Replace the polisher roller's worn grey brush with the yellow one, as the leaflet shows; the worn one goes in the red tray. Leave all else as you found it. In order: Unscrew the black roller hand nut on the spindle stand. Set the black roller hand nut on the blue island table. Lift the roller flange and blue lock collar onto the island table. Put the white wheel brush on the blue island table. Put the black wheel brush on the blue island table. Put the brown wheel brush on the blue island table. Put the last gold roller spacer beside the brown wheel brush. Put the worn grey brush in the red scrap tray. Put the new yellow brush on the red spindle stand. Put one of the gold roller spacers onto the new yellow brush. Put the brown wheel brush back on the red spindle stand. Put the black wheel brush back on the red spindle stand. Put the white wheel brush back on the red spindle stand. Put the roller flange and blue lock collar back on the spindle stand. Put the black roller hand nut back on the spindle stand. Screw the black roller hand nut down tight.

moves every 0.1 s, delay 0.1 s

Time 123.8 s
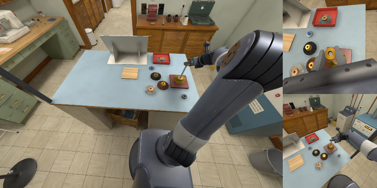C557 R580615392477571567594500533029e557532291 E504556

R500543499
R500545499
R500544499
R500537499
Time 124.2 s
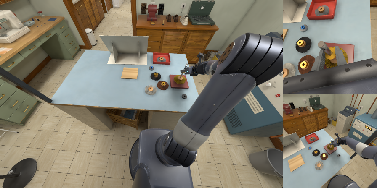C557 R580634392476571567594500533029e563538300 E504556

R500529499
R500518498
R500508499
R500503499
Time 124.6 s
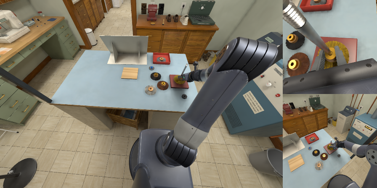C557 R580645392476570567594500533029e565542305 E504556

hold
hold
R500499499
hold
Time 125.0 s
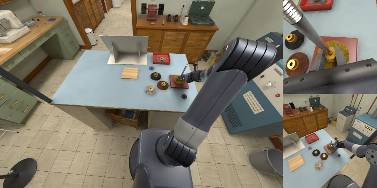C557 R580646392476570567594500533029e565542305 E504556

hold
hold
R500500500500500500514
hold
hold
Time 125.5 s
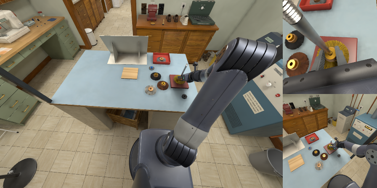C557 R581646392476571567594500533039e566542305 E504556

hold
hold
R500499499
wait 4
R502489491
R505478483
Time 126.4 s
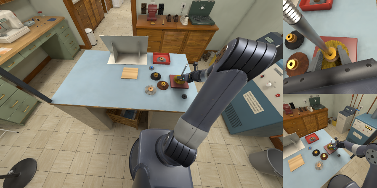C557 R581644391476571567594500533043e565540303 E504556

R506466479
R506458481500500500515
R504452488
R502450494
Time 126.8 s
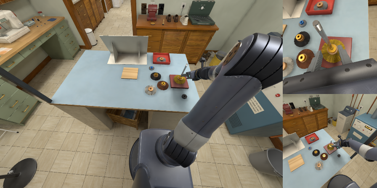C557 R583626384477570567594500533053e560532290 E504556

R500450498
R496452500
R484463499
R472479497
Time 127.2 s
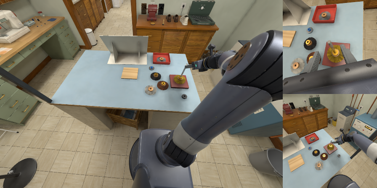C557 R582608383477571567594500533058e555529283 E504556

R465503496
R464525496
R465536496
R466538495
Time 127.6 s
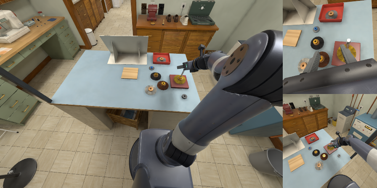C557 R567612382477571567594500533058e549527278 E504556

R467537495
R467536496
R468538496
R472539496
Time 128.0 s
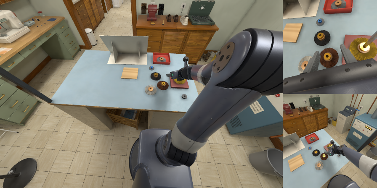C557 R550631380477570567594500533058e547528286 E504556

R482536496499500500500
R492530498
R498517499
R500505499
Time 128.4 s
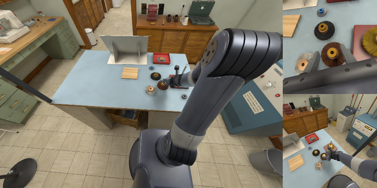C557 R545644379477571566594500533058e547532294 E504556

hold
hold
R500507502500500500495
R499515504
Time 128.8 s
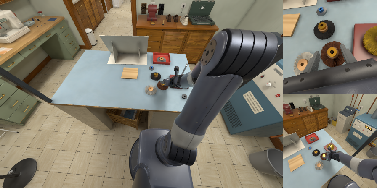C557 R545644379477571567594500533057e547532295 E504556

R499520505
R499520504
R499518504
R499514503
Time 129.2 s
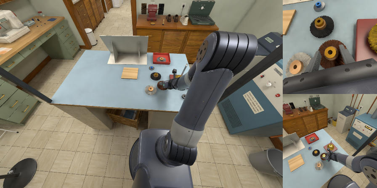C557 R544654382477571567594500533053e549538305 E504556

R499507501
R500502500
hold
R500499500500500500478
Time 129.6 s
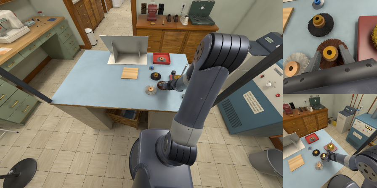C557 R544656382477571567594500533053e549539307 E504556

hold
hold
hold
hold
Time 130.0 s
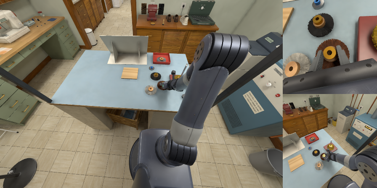C557 R544656382477571567594500533038e549539307 E504556

hold
R500485499500500500490
R500469499
R500456499
R501449500
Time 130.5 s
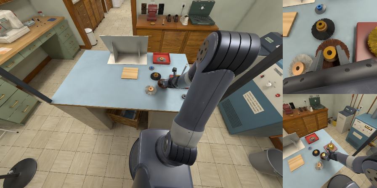C557 R544645382477571566594500533038e547533297 E504556

R501445500
R501446500
R504446502501500501500
R511448503
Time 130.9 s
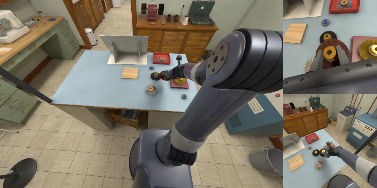C557 R545621383477571567594500533038e543526280 E504556

R523455506
R534462509
R543473512
R548483513
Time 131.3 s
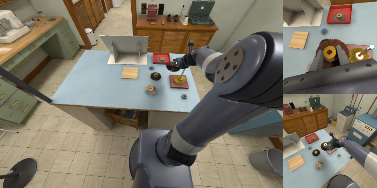C557 R559604386476571567594500533038e545526277 E504556

R550488514
R548492513
R535501509
R520509505
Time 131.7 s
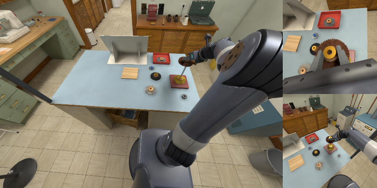C557 R578601391476571566594501533038e553529285 E504556

R509507502
hold
hold
hold
hold
